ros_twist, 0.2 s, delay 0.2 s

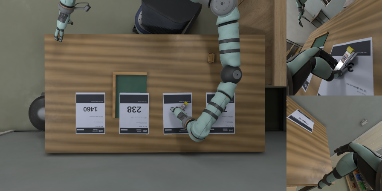R 551 -322 119, 26 0 -97, 97 0 26, 81, tips 13 -10 103, 18 89 104, 3 90 105. L 611 324 21, 0 0 -100, 18 98 0, 11, tips 13 -25 104, 18 -48 106, 3 -49 104. Base. Camera 631 109 1313, 0 2 -100, -50 87 2

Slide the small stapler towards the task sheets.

right_twist: {linear: {x: 0.000, y: 0.000, z: 0.000}, angular: {x: 0.00, y: 0.00, z: 0.00}}
right_gripper: {position: 0.081}
right_thumb: {thumb_x: 0.000, thumb_y: 0.000, thumb_z: 0.000}
right_index: {index_x: 0.000, index_y: 0.000, index_z: 0.000}
right_middle: {middle_x: 0.000, middle_y: 0.000, middle_z: 0.000}
left_twist: {linear: {x: -0.043, y: -0.013, z: 0.004}, angular: {x: 0.00, y: 0.00, z: 0.00}}
left_gripper: {position: 0.000}
left_thumb: {thumb_x: 0.000, thumb_y: 0.000, thumb_z: 0.000}
left_index: {index_x: 0.000, index_y: 0.000, index_z: 0.000}
left_middle: {middle_x: 0.000, middle_y: 0.000, middle_z: 0.000}
cmd_vel: {linear: {x: 0.000, y: 0.000}, angular: {z: 0.00}}
